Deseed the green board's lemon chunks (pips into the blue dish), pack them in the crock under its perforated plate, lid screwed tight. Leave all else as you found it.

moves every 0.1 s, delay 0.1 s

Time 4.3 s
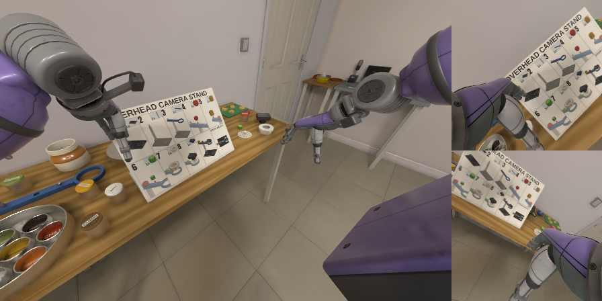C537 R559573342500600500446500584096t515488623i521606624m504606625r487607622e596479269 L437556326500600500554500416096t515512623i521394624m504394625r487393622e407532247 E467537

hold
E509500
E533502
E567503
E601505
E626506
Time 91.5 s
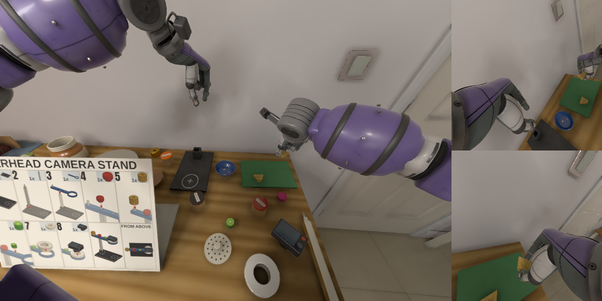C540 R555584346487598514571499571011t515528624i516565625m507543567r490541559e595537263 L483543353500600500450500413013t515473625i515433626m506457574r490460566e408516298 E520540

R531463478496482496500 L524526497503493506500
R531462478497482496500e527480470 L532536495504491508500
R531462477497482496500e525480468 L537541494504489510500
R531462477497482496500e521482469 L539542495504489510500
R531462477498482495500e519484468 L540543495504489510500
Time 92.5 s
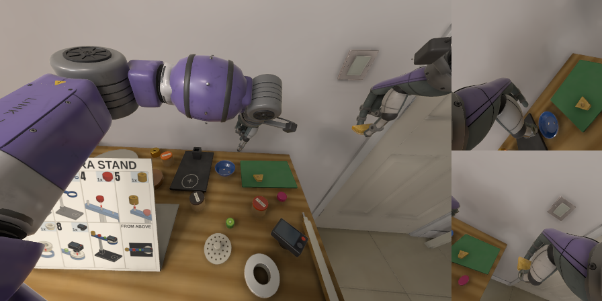C540 R586545323498600501514499599011t515528624i516565625m507543567r490541559e615522234 L518582349465594505484500401026t515482625i515425626m506456574r490460566e459523314 E520540

R507491495 L537542496501490511500
R503499499499499499500 L533539496501491509500
R500500500 L526530497501493507500
R499500500500500500500 L518520498501495505500
L509510499
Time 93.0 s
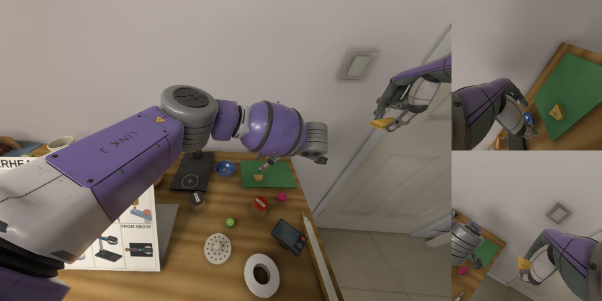C540 R589542321500600500509500600011t515528624i516565625m507543567r490541559e616521233 L534601347449586499501500400026t515482625i515425626m506456574r490460566e489538307 E520540

hold
Rt502506499m500501499
L500500500
L501501500i500499500
L501508500t500501500e500511500
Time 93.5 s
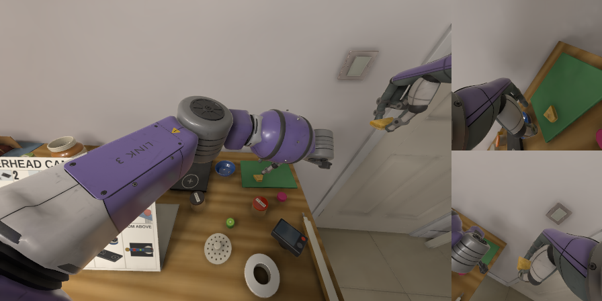C540 R589542321500600500509500600011t516529624i515565625m507544566r490541559e616521233 L536603346449586499502500400026t515482625i515425626m506456574r490460566e490539306 E520540

L500516500e500520499
L499523501e500526497
L500525501e501527494
L500525499e502526494
L500520500500500500500e502520494
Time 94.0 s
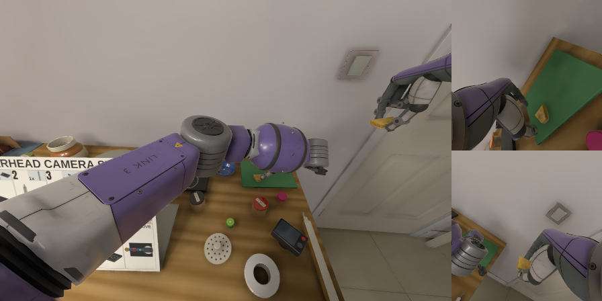C540 R589542321500600500509500600011t516529624i515565625m507544566r490541559e616521233 L536613346449586499503500400028t515483625i515424626m506456574r490460566e491551304 E520540

Rt499505499 L500518500e502519493
L500515500e502517494
L500510499
hold
L500501500
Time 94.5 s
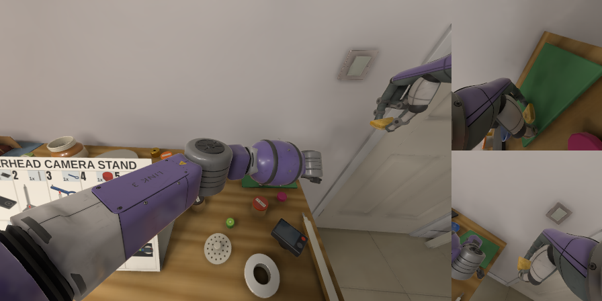C540 R589542321500600500509500600011t515528624i515565625m507544566r490541559e616521233 L536620346449586499503500400028t515483625i515424626m506456574r490460566e491557301 E520540

Lt500496500i500504500
Lt500494500i500506500
hold
Lt500494499i500507499
Lt500494499i500508499
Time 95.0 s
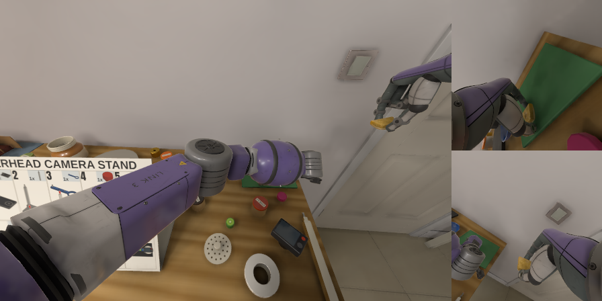C540 R589542321500600500509500600011t515528624i515565625m507544566r490541559e616521233 L536620346449586499503500400021t514478625i515427626m506457574r490460566e491557301 E520540

Lt501495500i500508500
hold
Lt501497500i501506500
Li501505498
Lt501495499i501507498m500500497r500500497
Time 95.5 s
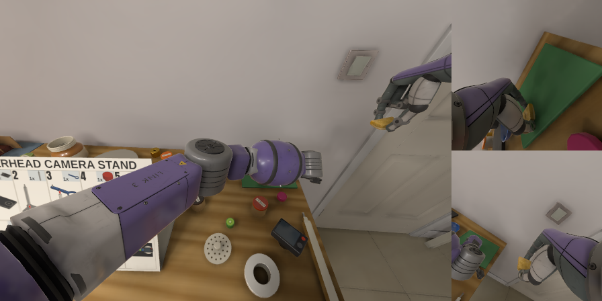C540 R589542321500600500509500600011t515528624i515565625m507544566r490541559e616521233 L536620346449586499503500400014t515474625i515432626m506457574r490460566e491557302 E520540

L500499500
L500492500t501493499i501507499m500500497r500500497
L500483500i501506499m500500497r500500497
L500479500t500494499i500505499m500500497
L500481500m500500497r500499498
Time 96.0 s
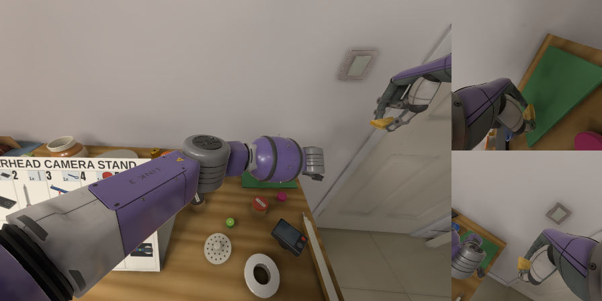C540 R589542321500600500509500600011t515528624i515565625m507544566r490541559e616521233 L536615346449586499503500400013t515473625i515434626m506456570r490460561e490555303 E520540

L500488500
hold
Rt501506498
hold
L500498500
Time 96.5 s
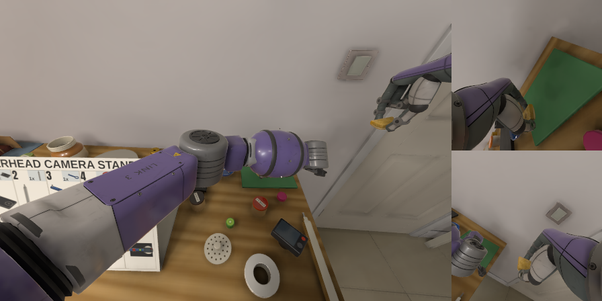C540 R589542321500600500509500600011t515529624i515565625m507544566r490541559e616521233 L536612346449586499503500400013t515473625i515434626m506456568r490459560e489553304 E520540

L501490500
L503480499
L504468498
L502457498
L497450499e493472508
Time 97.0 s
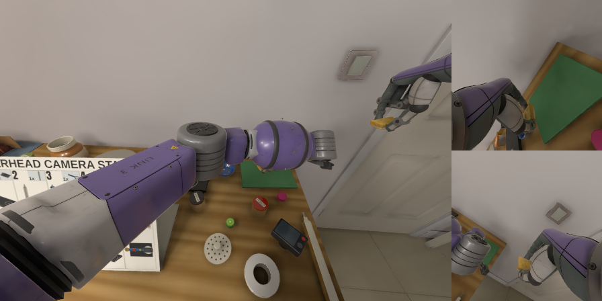C540 R589542321500600500509500600011t515529624i515565625m507544566r490541559e616521233 L537599346449586499503500400013t515473625i515434626m506456568r490459560e489547306 E520540

L491448499e487465510
L483449500500503497500e473458515
L476454501499507494500e459455516
L468456502499508493500e450453513
L463458502499507493500e446451507
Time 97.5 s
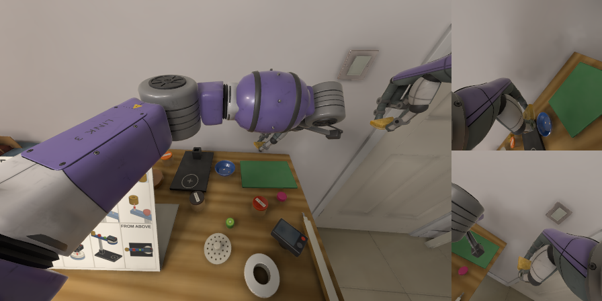C540 R589542321500600500509500600011t515529624i515565625m507544566r490541559e616521233 L527572346455589503494501400013t515473625i515434626m506456568r490459560e472524312 E520540

L461463502499506493500t500494498i501506499e445458500
L460462504499507493500t500493498m500500499r500499499
L458467503498507494500
L459463504498507493500
L460466504498506494500i501507498r500500499
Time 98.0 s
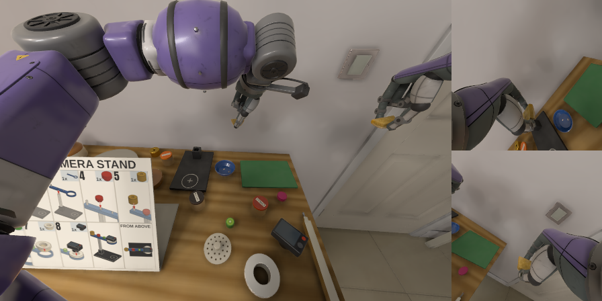C540 R589541321500600500509500600011t515529624i515565625m507544566r490541559e616521233 L506553348468594506481500402012t515472624i515434626m506456567r490458560e442511311 E520540

L464469503498506495500e456494488
L472475503499505496500e467495489
L481484502499503497500e478498492
L491493501e490499496
Lt501496499i501505499
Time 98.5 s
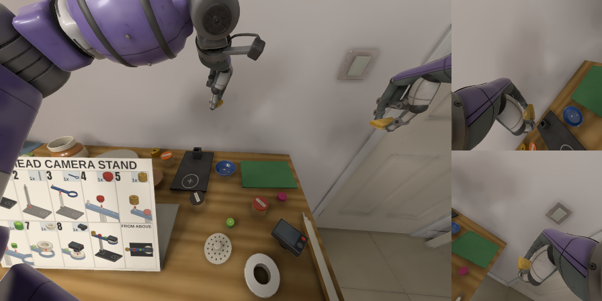C540 R589542321500600500509500600011t515529624i515565625m507544566r490541559e616521233 L493542349475597507474500403012t514473624i515434625m506456567r490458559e426510306 E520540

Lr500500501
Lm500500501
Lt500495499i500504499
Re500492496
Re499483494
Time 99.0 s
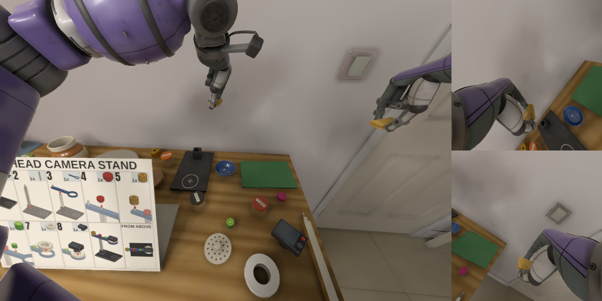C540 R589543321500600500509500600011t515529624i515565625m507544566r490541559e616521232 L493543349475597506474500403013t515473624i515434625m506456568r490458560e426510306 E520540

Re499480491 L500500500
Re498481492
Re497480492
Re496480493
Re495479493
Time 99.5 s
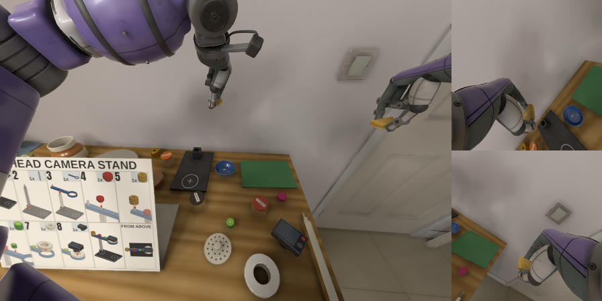C540 R589542321500600500509500600011t515529624i515565625m507544566r490541559e615509228 L493542349475597506474500403013t515473624i515434625m506456568r490458560e426510306 E520540

Re495481494
hold
hold
hold
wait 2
B500502502
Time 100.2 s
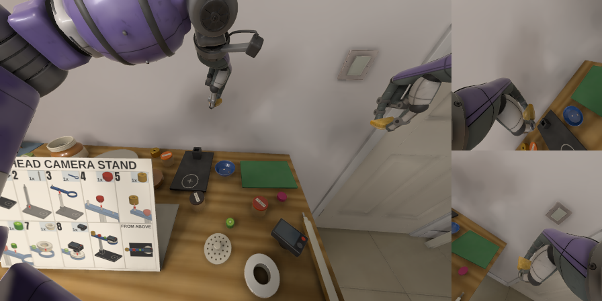C540 R589542321500600500509500600011t515529624i515565625m507544566r490541559e613505227 L493542349475597506474500403013t515473624i515434625m506456568r490458560e426510306 E520540

B500506505
B500510509
B501514513
B501517516
B501521519
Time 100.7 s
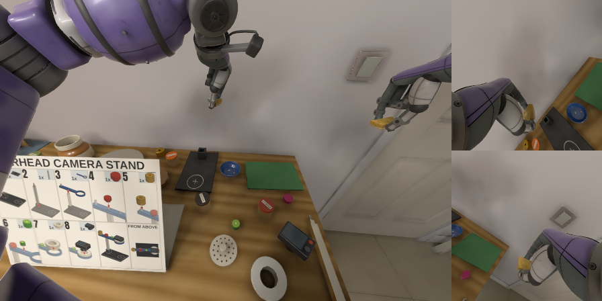C540 R589542321500600500509500600011t515529624i515565625m507544566r490541559e612505228 L493542349475596507474500403013t515473624i515434625m506456568r490458560e425510306 E520540

B501525523
B501528526
B501531529
B501533531
B500535532
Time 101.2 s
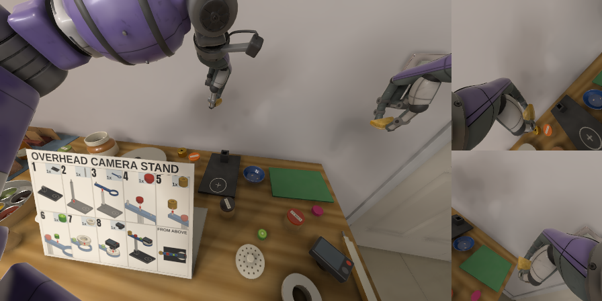C540 R589542321500600500509500600011t515529624i515565625m507544566r490541559e611505229 L493542349475597506474500403013t515473624i515434625m506456568r490458560e423510306 E520540

B500536534
B501538535
B501538536
B501539536
B501539536
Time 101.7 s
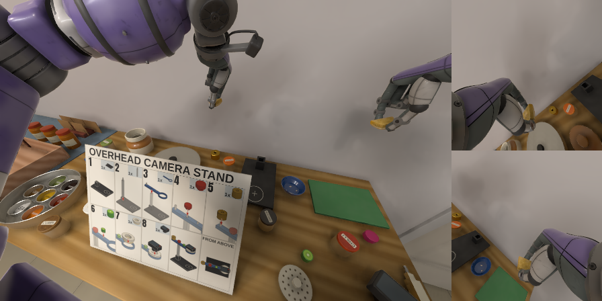C540 R589542321500600500509500600011t515529624i515565625m507544566r490541559e611505229 L493542349475597506474500403013t515473624i515434625m506456568r490458560e423510306 E520540

B501539536
B500537534
B500536533
B501533532
B501531530
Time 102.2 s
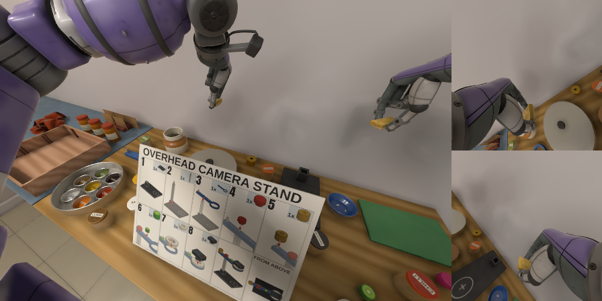C540 R589542321500600500509500600011t515529624i515565625m507544566r490541559e612505229 L493542349475597506474500403013t515473624i515434625m506456568r490458560e424510306 E520540

B501528526
B501526523
B501522521
B501518517
B500515514
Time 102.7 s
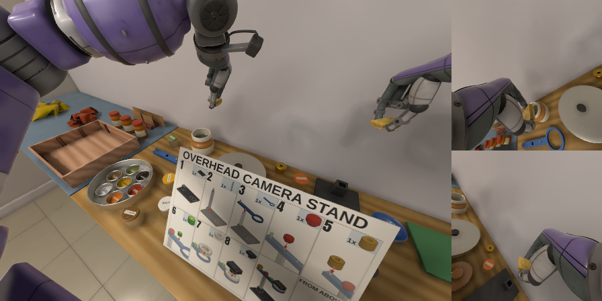C540 R589542321500600500509500600011t515529624i515565625m507544566r490541559e613505228 L493542349475597506474500403013t515473624i515434625m506456568r490458560e425510306 E520540

B500511510
B500506506
B501502502
B501503501
B502506501
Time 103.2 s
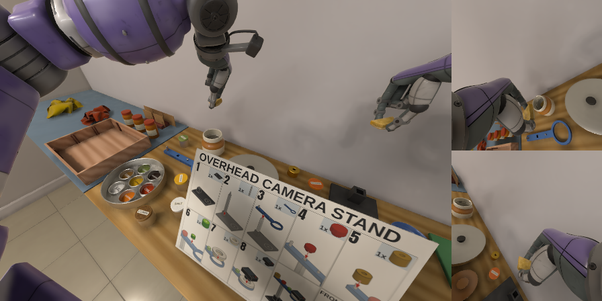C540 R589542321500600500509500600011t515529624i515565625m507544566r490541559e613505227 L493542349475597507474500403013t515473624i515434625m506456568r490458560e426510307 E520540

B503511502
B504515503
B505520504
B506523505
B506526506
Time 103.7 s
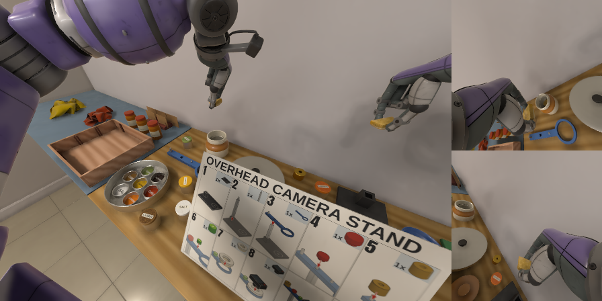C540 R589542321500600500509500600011t515529624i515565625m507544566r490541559e612505228 L493542349474596507474500403013t515473624i515434625m506456568r490458560e425510307 E520540

B507529506
Lt501495499 B508532507
B509535507
B509537508
B510538508
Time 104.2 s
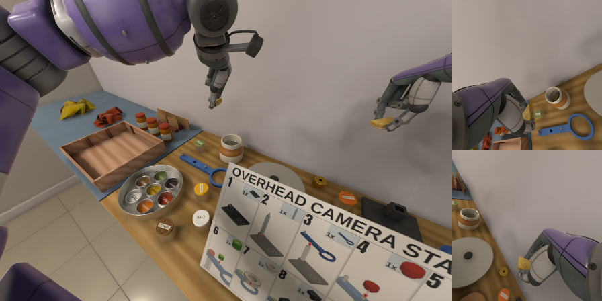C540 R589542321500600500509500600011t515529624i515565625m507544566r490541559e611505228 L493542349475596507474500403013t515473624i515434625m506456568r490458560e424510307 E520540

Rt500505500i500494499 B510538508
B510538508
B510538508
B510539508
B509538508
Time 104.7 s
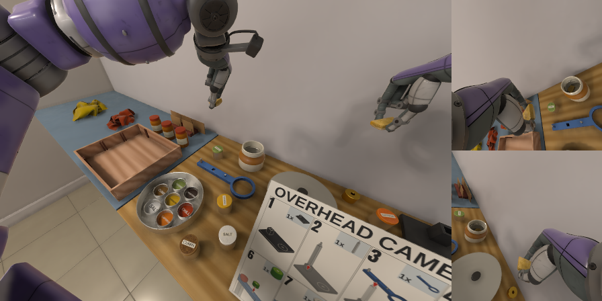C540 R589542321500600500509500600011t515528625i515565625m507544566r490541559e611505228 L493542349475596507474500403013t515473624i515434625m506456568r490458560e424510307 E520540

B509536508
B508533507
B508530507
B507528506
B507526505
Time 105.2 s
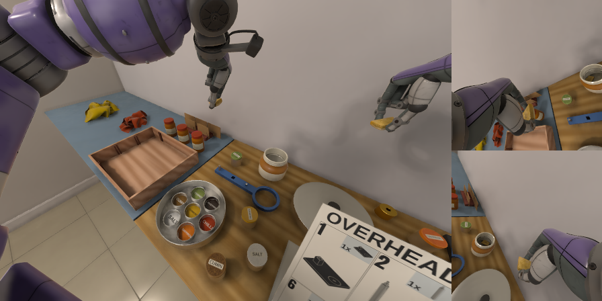C540 R589542321500600500509500600011t515528625i515565625m507544566r490541559e612505228 L493542349475597506474500403013t515473624i515434625m506456568r490458560e425510307 E520540

B506522505
B505518504
B503514503
B502510502
B501505501
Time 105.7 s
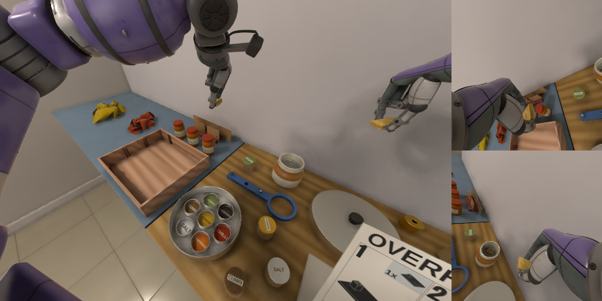C540 R589542321500600500509500600011t515528625i515565625m507544566r490541559e613505227 L493542349475597506474500403013t515473624i515434625m506456568r490458560e426510306 E520540

hold
hold
hold
hold
hold
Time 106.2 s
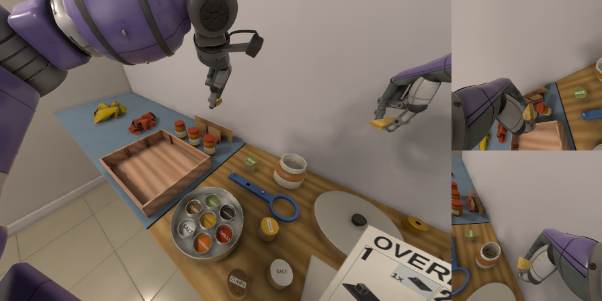C540 R589542321500600500509500600011t515528625i515565625m507544566r490541559e613505227 L493542349475596507474500403013t515473624i515434625m506456568r490458560e426510306 E520540

R496506506500502500500
R491513512500505500500
R484522521500508500500
R479528527500510500500
R476532531500511500500
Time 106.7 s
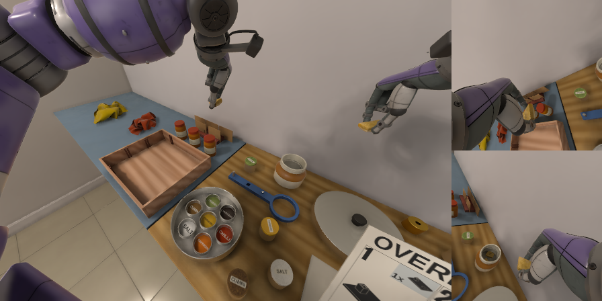C540 R584549327500600500517500598011t515528625i515565625m507544566r490541559e609505236 L493542349475596507474500403013t515473624i515434625m506456568r490458560e426510306 E520540

R475534531500512499500e478501538
R475536531500513499500e474503540
R476536531501513500500e472508540
R478539529501512500500e473514537
R481542525501510500500e475519533
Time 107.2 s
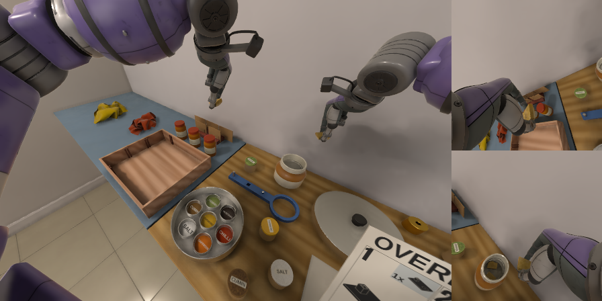C540 R571568344500600499539501592011t515528625i515565625m507544566r490541559e596508257 L493542349475596507474500403013t515473624i515434625m506456568r490458560e427510306 E520540

R487547518501506500500e482523525
R493549510e489523517
R497545504
R499538501
R500531500
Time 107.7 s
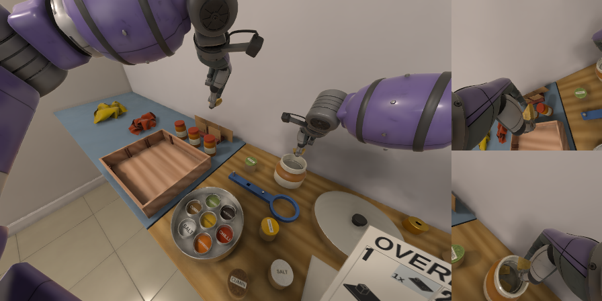C540 R566592350500600500546500589011t515528625i515565625m507544566r490541559e590520266 L493542349475596507474500403013t515473624i515434625m506456568r490458560e426510306 E520540

R500525500
R500521499
R500517499t500504499i501496499
R500511500t500501500i500499500
Rt500499500i500501500
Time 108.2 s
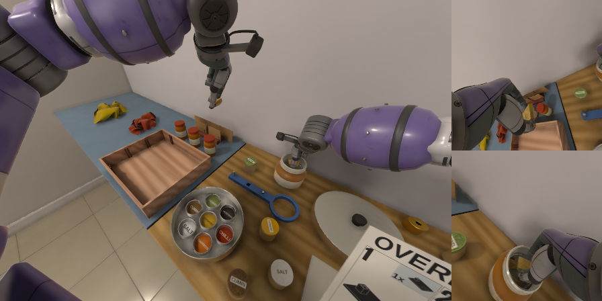C540 R566604350500600500546500589011t515528625i515565625m507544566r490541559e590527267 L493542349475597506474500403013t515473624i515434625m506456568r490458560e426510306 E520540

R500500500t500499500i500501500
Rt500498500i500502500
Rt500497500i500502500
Rt500496500i500504500
Ri500502500m500500502r500499503
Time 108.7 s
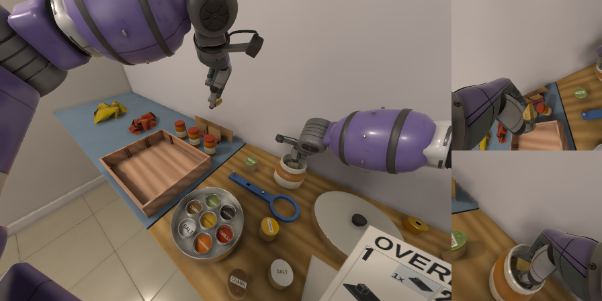C540 R566604350500600500546500589016t515525625i515568626m507544566r490541559e590527267 L493542349475597506474500403013t515473624i515434625m506456568r490458560e426510306 E520540

Rt500499500r500499504
Rm500500506r500499505
Rm500500502r500500504
Rm500500502
Rm500500502
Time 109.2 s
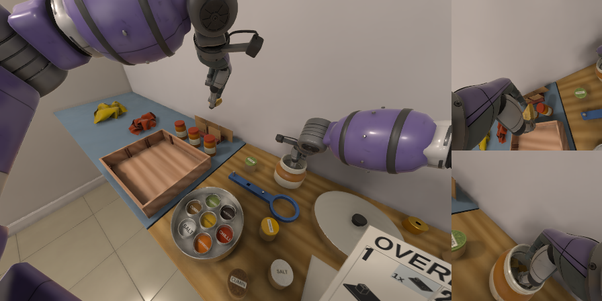C540 R566604350500600500546500589019t515523625i515570626m507544570r490540565e590527267 L493542349475597506474500403013t515473624i515434625m506456568r490458560e426510306 E520540

hold
hold
R500491500m499500502
R501480500e501485497
R501468499
R502461497500499500500m500500501
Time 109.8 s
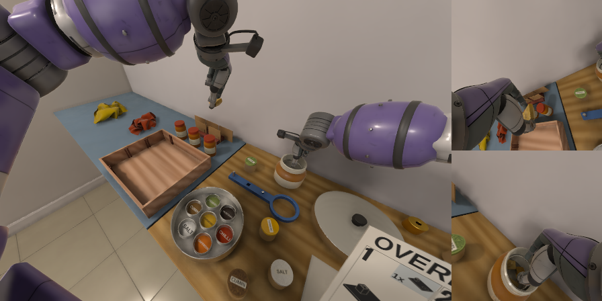C540 R566596350500600500546500589018t515523625i515570626m506544573r490540566e590522266 L493542349475597506474500403013t515473624i515434625m506456568r490458560e426510306 E520540

R504463494500495500500
R506469491499489500500 L502501500
R509474488499485500500e518487480 L508505500500502499500
R510476486500482500500e520487476 L517510500500504498500
R511477484500481500500 L529517500499507497500
